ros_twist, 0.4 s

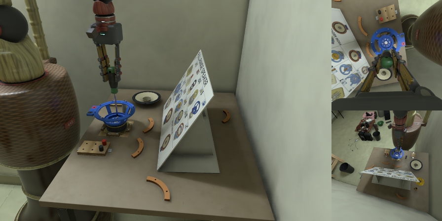R 393 51 215, 0 1 -100, -100 1 0, 31. Camera 828 -681 539, -26 83 -49, 95 30 -1

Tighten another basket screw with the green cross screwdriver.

twist: {linear: {x: 0.002, y: 0.003, z: -0.002}, angular: {x: 0.01, y: -0.02, z: 2.24}}
gripper: {position: 0.022}
